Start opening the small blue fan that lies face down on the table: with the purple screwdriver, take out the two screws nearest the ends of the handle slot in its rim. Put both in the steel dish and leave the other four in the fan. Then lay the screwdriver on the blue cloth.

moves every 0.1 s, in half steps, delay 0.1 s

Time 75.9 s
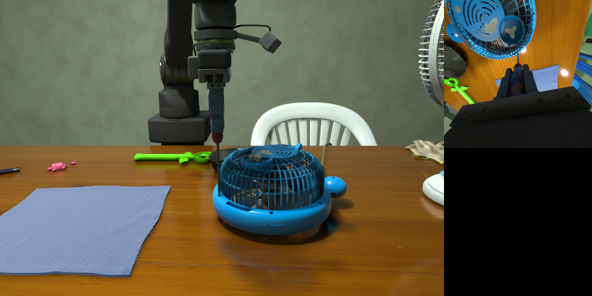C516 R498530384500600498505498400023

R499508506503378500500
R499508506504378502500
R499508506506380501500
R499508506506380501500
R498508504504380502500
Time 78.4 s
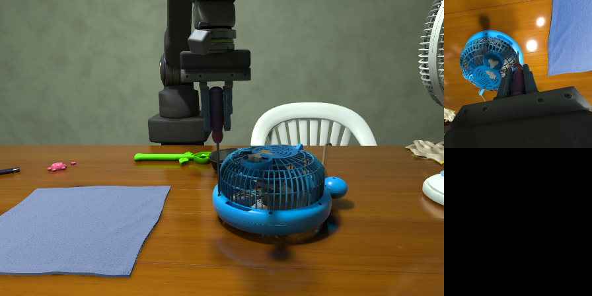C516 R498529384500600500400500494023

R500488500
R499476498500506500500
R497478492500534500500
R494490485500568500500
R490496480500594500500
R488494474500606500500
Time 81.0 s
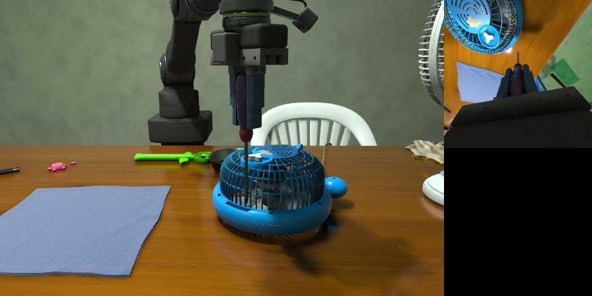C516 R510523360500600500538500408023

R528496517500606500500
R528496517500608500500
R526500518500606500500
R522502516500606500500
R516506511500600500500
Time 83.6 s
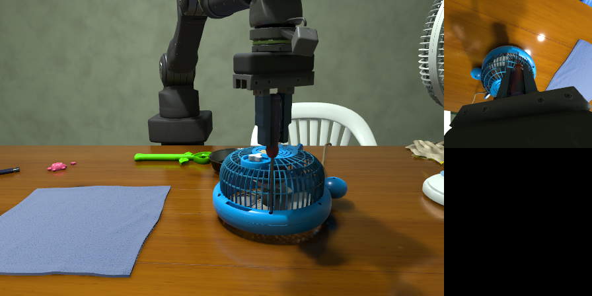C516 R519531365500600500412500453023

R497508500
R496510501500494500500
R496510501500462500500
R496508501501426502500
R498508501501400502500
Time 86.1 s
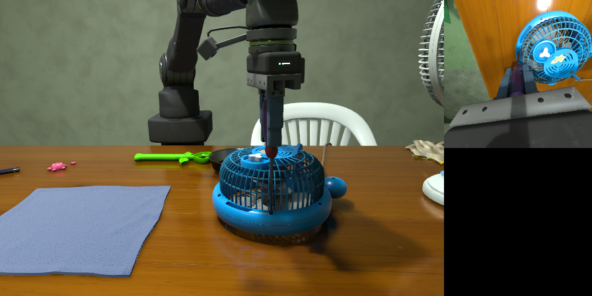C516 R518531366502600499462501593023

R497508500501380504500
R497508500500380503500
R497510500501380502500
R498508501500388503500
R498508501500406503500
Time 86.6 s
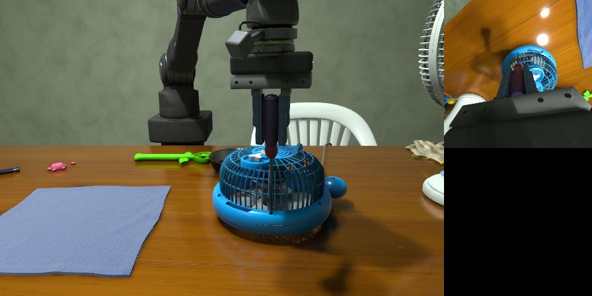C516 R518531365501600499401501512023

R501504502501440502500
R503502500
R503502500
R503502500501498502500
hold
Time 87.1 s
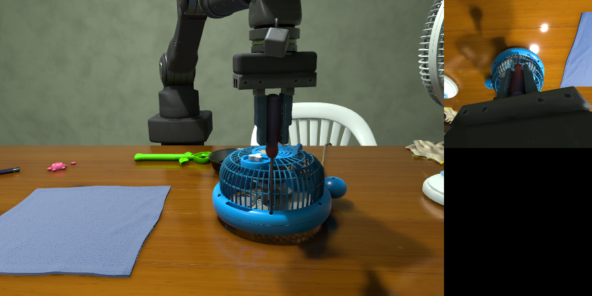C516 R519531365500600500401500486023

R500502500
hold
R500496500
R500490500500506500500
R500490500500540500500
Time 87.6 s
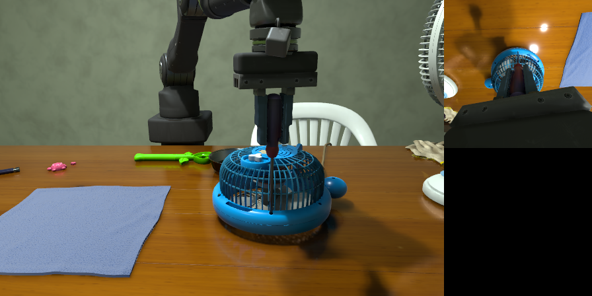C516 R519530365500600500401500487023

R499494498500576500500
R497498500500600500500
R498500501500610500500
R498500501500616500500
R500500500500620500500
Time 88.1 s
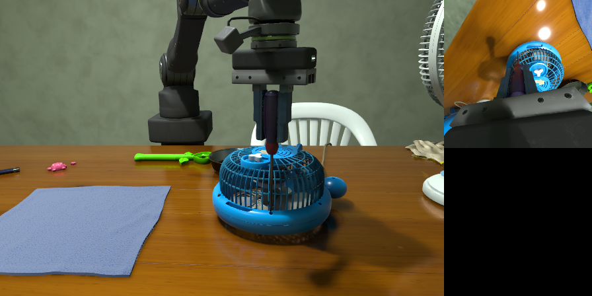C516 R519530365500600500427500568023

R501498502500620500500
R500498503501618502500
R500498503501616502500
R501500502500618500500
R501500502500618500500
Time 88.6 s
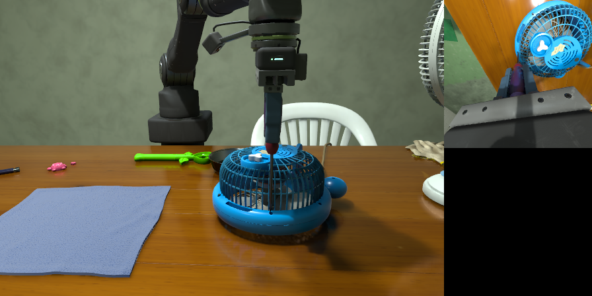C516 R519530366500600500528500596023

R500500500500618500500
R500500500500620500500
R503500500500618500500
R503500500500620500500
R502500499500618500500
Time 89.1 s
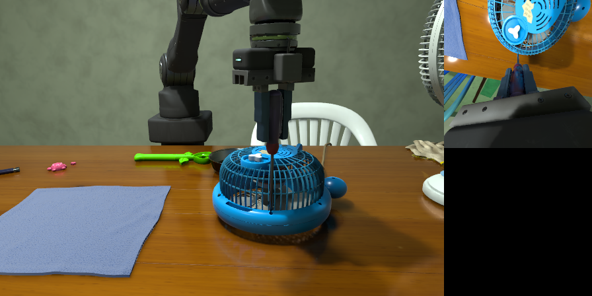C516 R519530366500600500598500520023

R500500500500618500500
R500500500500620500500
R502498499500622500500
R502498499500622500500
R502500499500620500500
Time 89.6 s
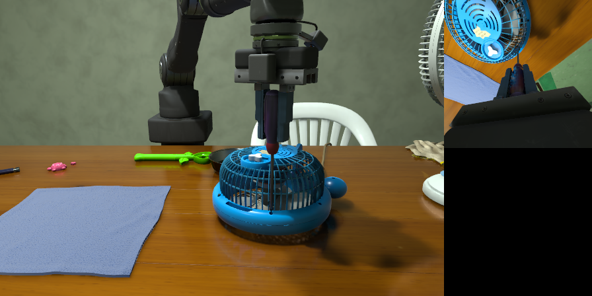C516 R519530366500600500571500429023

R499500498500618500500
R499500498500618500500
R499500498500620500500
R502500499500620500500
R499500498498618501500
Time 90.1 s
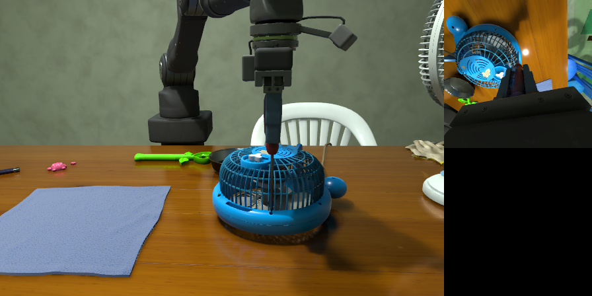C516 R519530365500600501460501408023

R499500498498610501500
R500498500500592500500
R500500500500558500500
R500500500500522500500
hold
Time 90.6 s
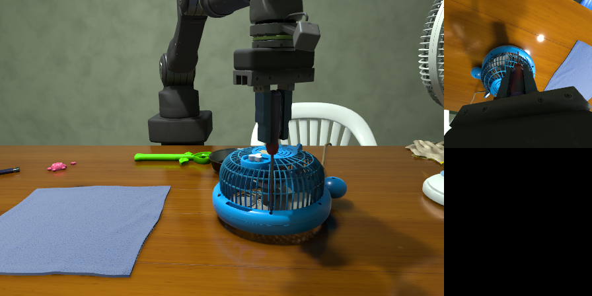C516 R519530365500600500412500453023

hold
R498506501
R500510503
R497512502
R496508501500494500500
R496508501501462502500
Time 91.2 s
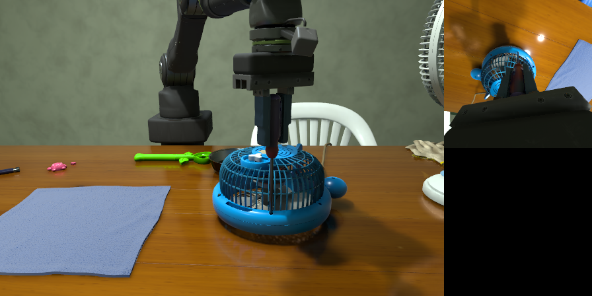C516 R519531366501600499412500452023

R496508501501426502500
R497508502501400502500
R497508502501384502500
R500508503500378503500
R498508501500378503500
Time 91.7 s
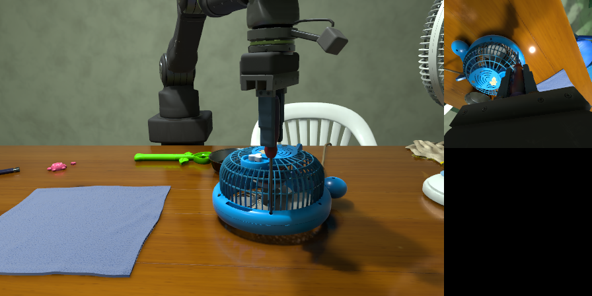C516 R519531366501600499471500404023

R498508501501380502500
R497508502501378502500
R498508504500380503500
R498508504500380503500
R497508502502378503500
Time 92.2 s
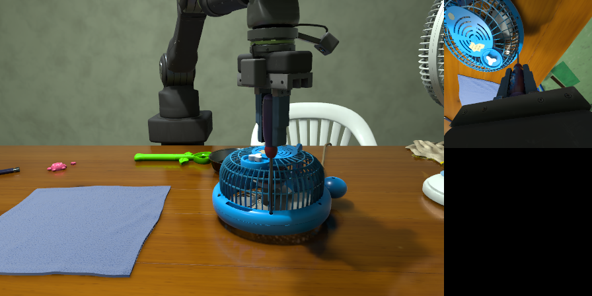C516 R519531366501600499571499430023

R497508502502380503500
R497508502502380503500
R497508502501380502500
R497508502502380503500
R497508502502378503500
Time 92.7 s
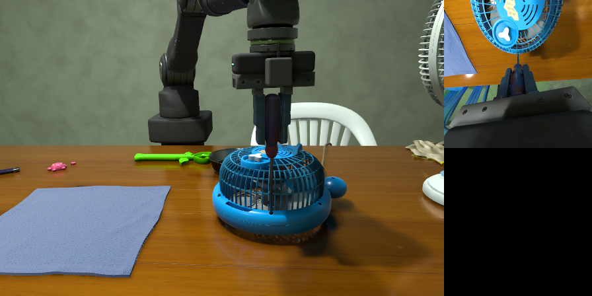C516 R518531366501600499595499531023

R497508502502380503500
R496508501501378502500
R496508501502380503500
R496508501502378503500
R497508502501380504500
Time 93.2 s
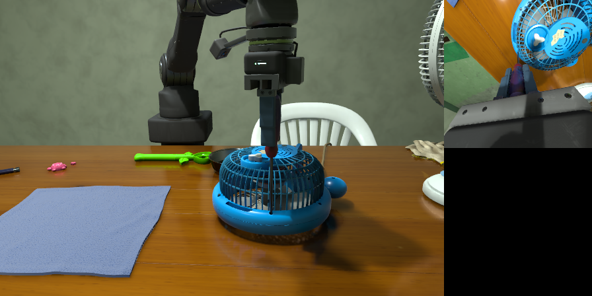C516 R518531366501600500517500599023

R497508502500378503500
R496508501501378504500
R497508500502380503500
R497508500502378503500
R496508501500380503500
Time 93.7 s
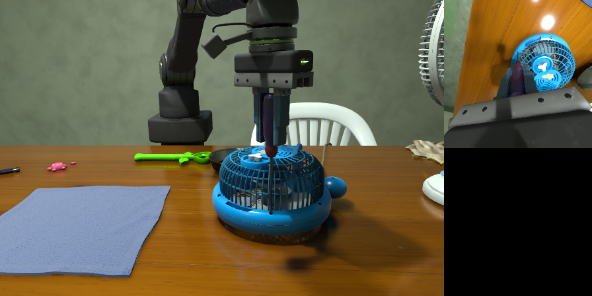C516 R518531366501600500420501560023

R497510502500388503500
R498508501500404503500
R500506500502440503500
R503502500502474503500
R503502500
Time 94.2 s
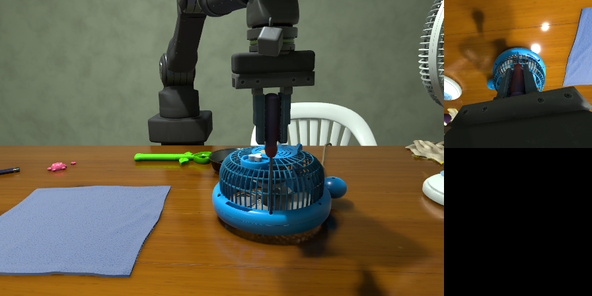C516 R519531365501600500401501488023

hold
hold
hold
R500496500
R498490501500506500500
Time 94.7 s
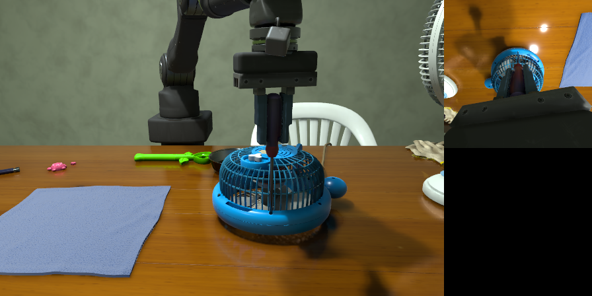C516 R519531365500600500401500485023

R498490501500540500500
R498494501500576500500
R500498500500602500500
R500498500500612500500
R500500500500618500500
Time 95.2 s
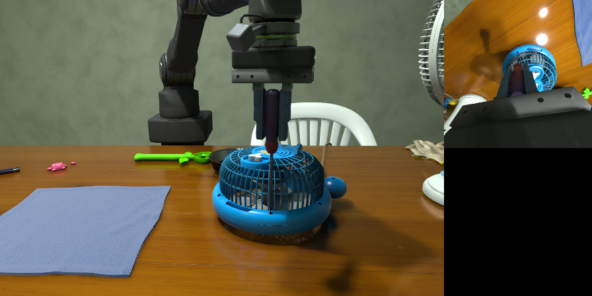C516 R519529366500600500415500552023

R498500501500618500500
R498500501500620500500
R500500503500620500500
R501500502500620500500
R501498502500616500500
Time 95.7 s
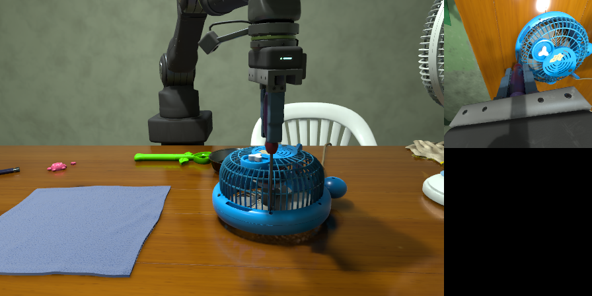C516 R518529366500600500495500600023

R500500500502620499500
R501500502502618499500
R501500502500618500500
R503498500500620500500
R502500499500618500500
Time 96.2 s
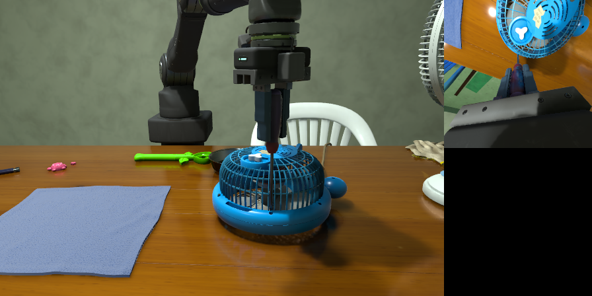C516 R519529366500600500591500541023

R502500499500620500500
R502500499500618500500
R502500499500620500500
R500500500500620500500
R500498500500620500500
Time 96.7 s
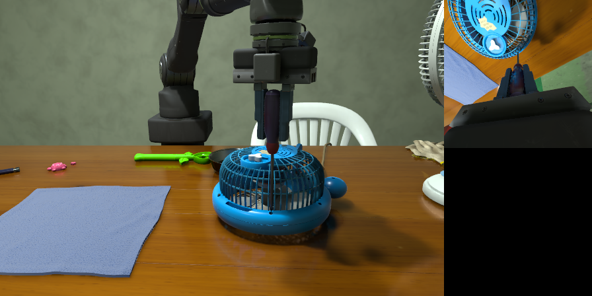C516 R519530366500600500584500446023

R500498500500618500500
R502500499500618500500
R500500497500618500500
R499500498500620500500
R499500498500618500500
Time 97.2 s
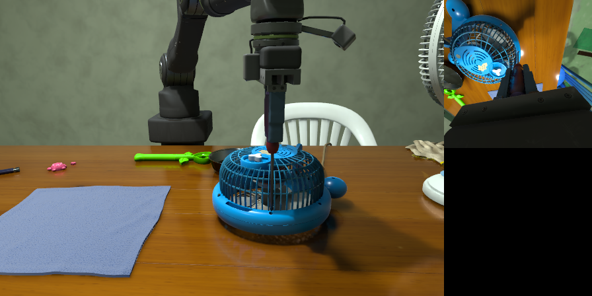C516 R519529366500600500480500402023

R500500500500616500500
R499500498500608500500
R499498498500592500500
R500500500500556500500
hold
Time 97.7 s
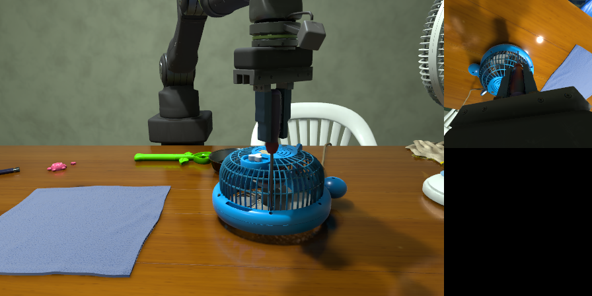C516 R519529365500600500413500451023

R500500500500504500500
hold
hold
R500504500
R499510498
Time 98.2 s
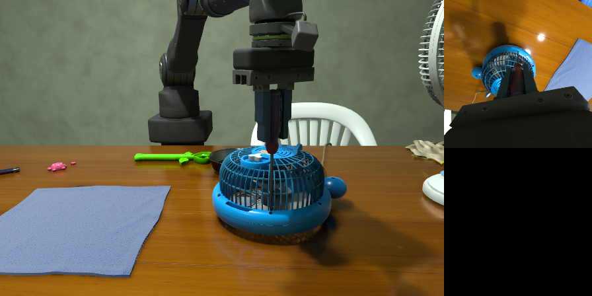C516 R519530365500600500412500453023

R496512498
R493510500500494500500
R494506502498462501500
R497506502500426503500
R498506501500400503500
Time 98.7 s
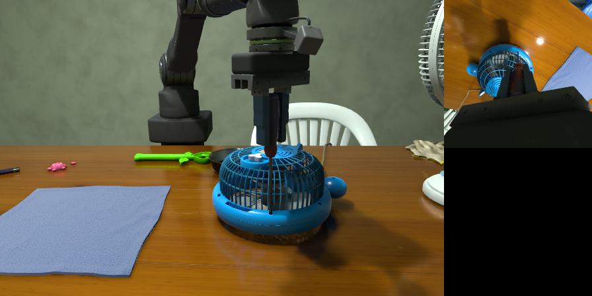C516 R518531365501600500427501431023

R498508501500386503500
R498508501500380503500
R498506501501378502500
R498506501501380502500
R498508501500378503500
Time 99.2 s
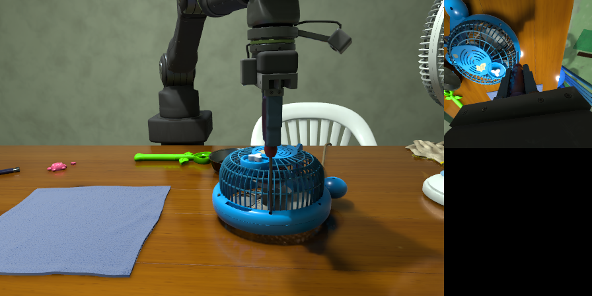C516 R519531366501600500514500401023

R498508501500380503500
R497506502501380502500
R497508502501378502500
R497508502500380503500
R497508502500380503500
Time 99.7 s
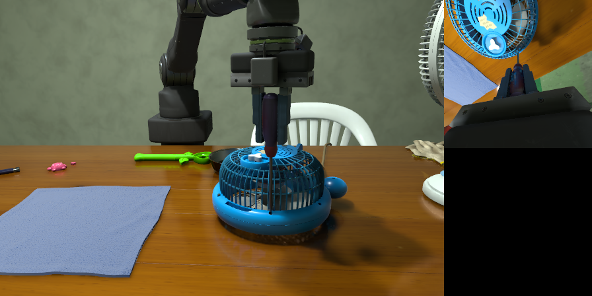C516 R518531366501600499597499477023

R497508502501378502500
R496508501501380502500
R496508501500380503500
R496508501500378503500
R497508500501380504500
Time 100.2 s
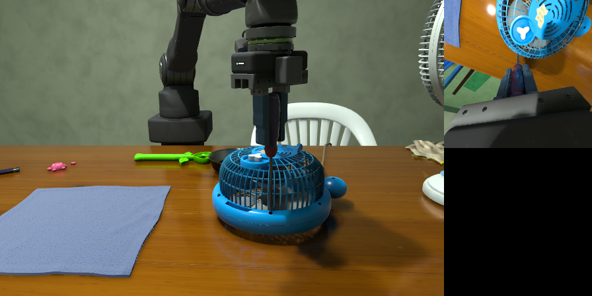C516 R518531366502600499573499569023

R497508500501380504500
R496508501500380503500
R496508501500378503500
R497508500500382503500
R497508500501380504500
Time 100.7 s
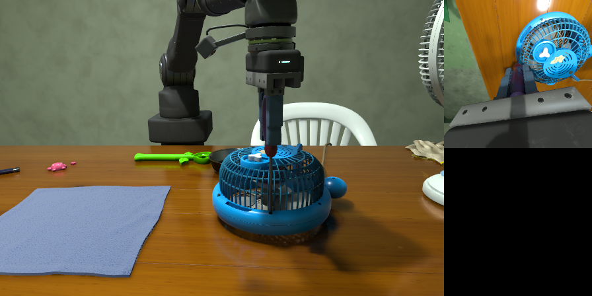C516 R518531366501600500463501593023

R497508500500378503500
R497508500500378503500
R497508500500382503500
R497508500500390503500
R498508501500402503500
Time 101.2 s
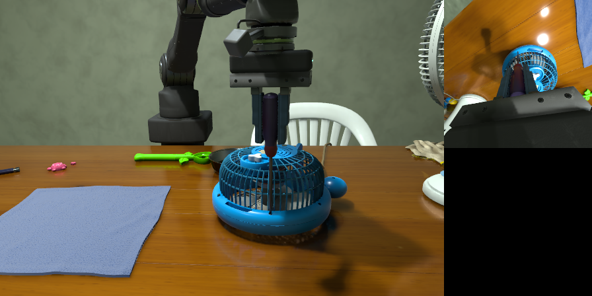C516 R518531365501600500401501513023

R500504500500438503500
R503502500
R502502499501494502500
R502502499
hold
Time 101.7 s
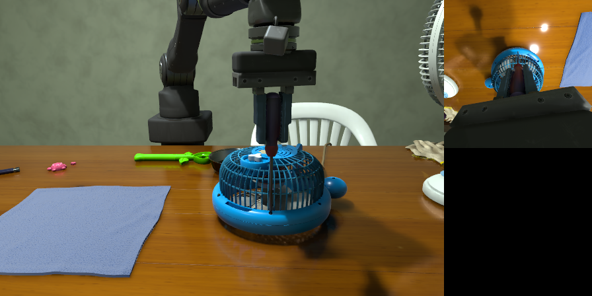C516 R519531365500600500401500486023

hold
R500494500
R500490500500506500500
R500490500500538500500
R500496500500576500500
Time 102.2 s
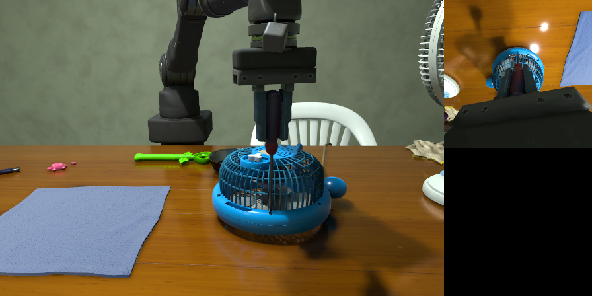C516 R519529365500600500400500497023

R498498501500600500500
R498498501500612500500
R498498501501616502500
R498500501501618502500
R501500502500620500500
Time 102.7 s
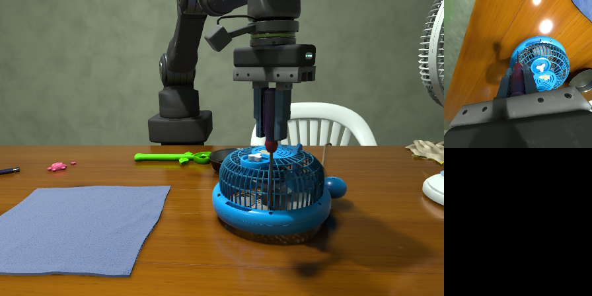C516 R518529366500600500435500576023

R501498502500620500500
R501500502500620500500
R500502500500618500500
R501500502500618500500
R501500502500618500500
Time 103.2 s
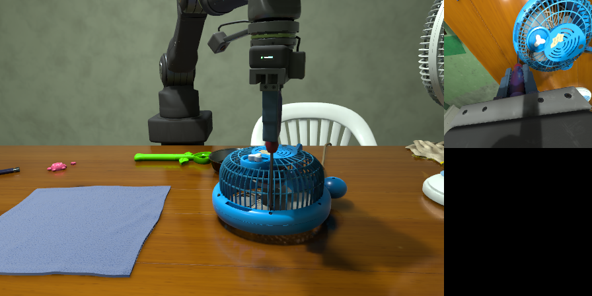C516 R518529366500600500547500588023

R501498502500620500500
R500500500502618499500
R502500499502618499500
R502500499500618500500
R503498500500618500500
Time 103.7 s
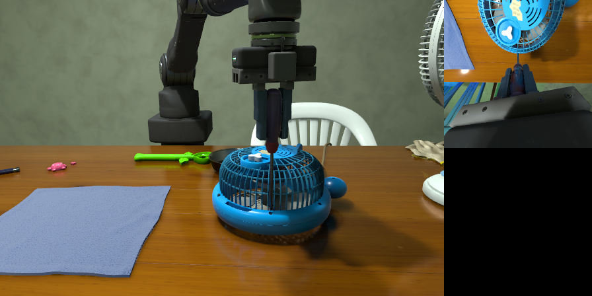C516 R519529366500600500600500498023

R500500500500620500500
R500500500500620500500
R500500500500620500500
R502498499500620500500
R500500497500620500500
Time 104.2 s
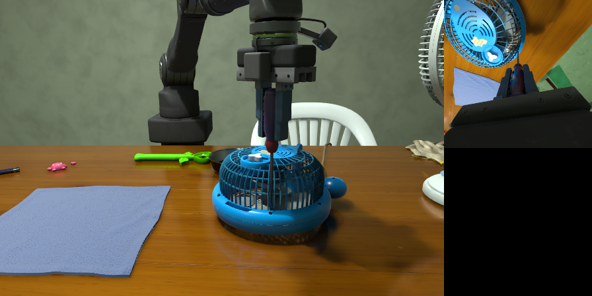C516 R519529366500600500545500411023

R500500497500620500500
R499500498500618500500
R500500500500622500500
R500500500500616500500
R499498498500608500500
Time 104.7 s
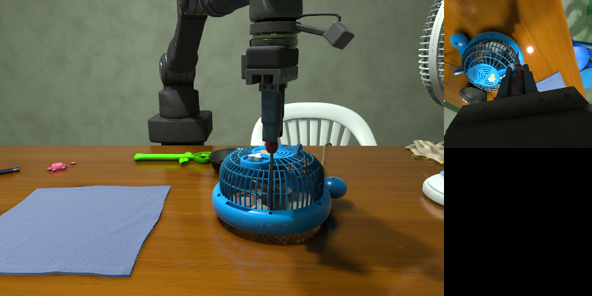C516 R519529365500600500450500413023

R499498498500596500500
R500500500500558500500
R500500500500522500500
hold
hold
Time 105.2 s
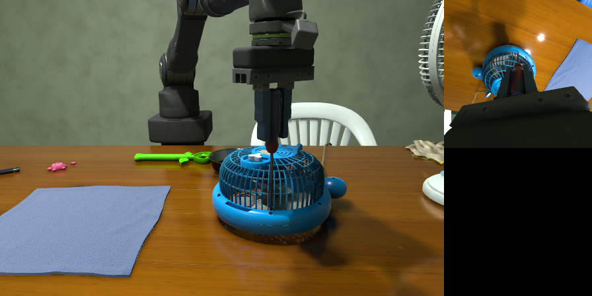C516 R519529365500600500412500453023

R500506500
R498512501
R497514502
R494510502500494500500
R496508501500462500500
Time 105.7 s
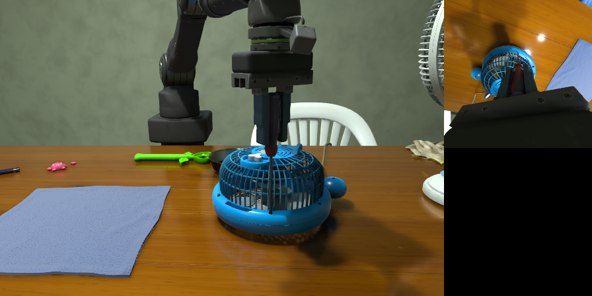C516 R519531365501600500412501453023

R497508500501426502500
R498508501500398503500
R498508501500384503500
R498508501500380503500
R498508501500378503500
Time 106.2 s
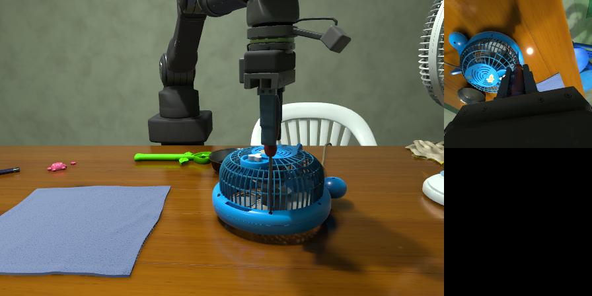C516 R518531365501600500481500402023

R497508502500378503500
R497508502501378502500
R497508502501380502500
R497508502500378503500
R497508502500380503500
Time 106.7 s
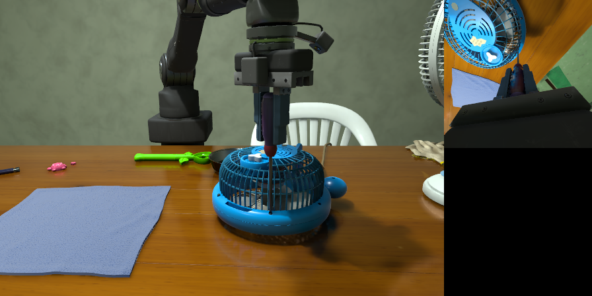C516 R518530366501600499572499430023

R497508502500380503500
R497508502501376504500
R497508502501378504500
R496508501502378503500
R496510501502380503500
